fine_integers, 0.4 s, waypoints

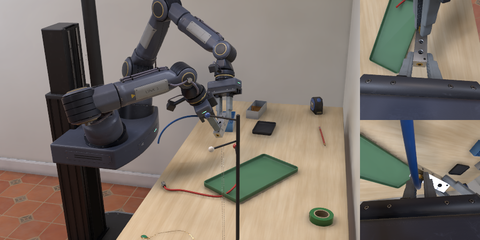R 493 -207 151, 34 40 -85, -43 87 24, 12. L 509 -142 159, 10 -53 -84, -93 24 -26, 25. Camera 818 -1571 734, -29 88 -37, 96 29 -4
49298,-20729,15136,-5239,26224,4674,1245,50853,-14215,15891,16359,-22745,7455,2455

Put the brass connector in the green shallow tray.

48434,-22786,17860,-3595,26550,4403,0,50892,-14018,15972,16359,-22712,7478,0
